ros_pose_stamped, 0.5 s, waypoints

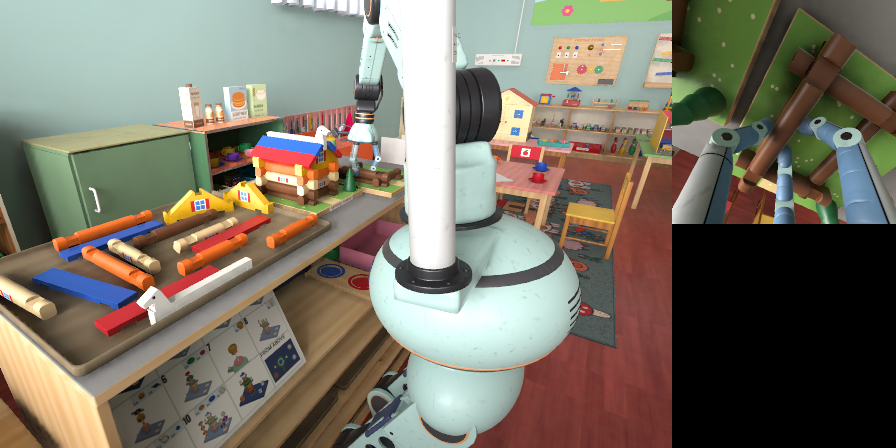R 378 -433 874, 1 7 -100, 0 -100 -7, 32, tips 0 -22 149, 21 14 147, -21 14 147. Base. Camera -218 603 1197, 51 -76 -40, -83 -56 1
pose: {position: {x: 0.3785, y: -0.4334, z: 0.8739}, orientation: {x: -0.999, y: 0.001, z: -0.003, w: 0.037}}
gripper: {position: 0.0318}
thumb: {thumb_x: 0.0000, thumb_y: -0.0216, thumb_z: 0.1491}
index: {index_x: 0.0209, index_y: 0.0138, index_z: 0.1471}
middle: {middle_x: -0.0209, middle_y: 0.0137, middle_z: 0.1471}
base: {forward: 0.0000, left: 0.0000, turn_left: 0.000}

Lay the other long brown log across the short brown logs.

pose: {position: {x: 0.3782, y: -0.4336, z: 0.8731}, orientation: {x: -0.999, y: 0.001, z: -0.003, w: 0.037}}
gripper: {position: 0.0567}
thumb: {thumb_x: 0.0000, thumb_y: -0.0355, thumb_z: 0.1469}
index: {index_x: 0.0308, index_y: 0.0173, index_z: 0.1468}
middle: {middle_x: -0.0307, middle_y: 0.0177, middle_z: 0.1468}
base: {forward: 0.0001, left: 0.0002, turn_left: 0.000}
